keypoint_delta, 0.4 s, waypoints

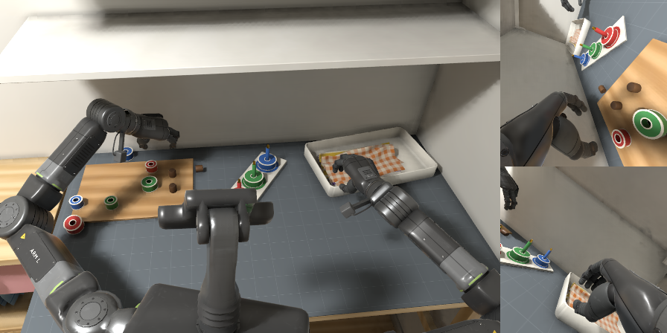R 245 748 792, -19 79 58, -24 -61 75, 30, tips 15 24 124, 21 69 125, 4 69 125, -13 70 122, -28 72 109. L -261 747 928, -11 86 50, -98 0 -22, 60, tips 15 -9 125, 24 -84 125, 6 -84 126, -10 -40 66, -22 -39 60. Base. Camera 855, 0 67 74, 100 -1 0

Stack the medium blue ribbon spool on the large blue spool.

R499500500500497504502503497t500500500i500501500m500500500r500500500l500500500 L355559557529494530533495489t500500500i500500500m500500500r500500500l500500500 B500500500
